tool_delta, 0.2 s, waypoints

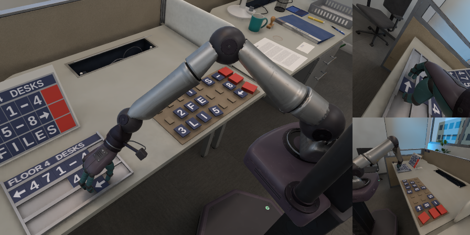R -173 770 424, -9 99 -9, -73 -13 -67, 48, tips 15 14 125, 24 78 125, 6 78 125, -10 41 63, -22 41 55. Base. Camera 794, 7 72 69, 99 -10 0

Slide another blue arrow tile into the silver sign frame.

R500503501500500500499t500501500i500499500m500500500r500500500l501499501 B500500500
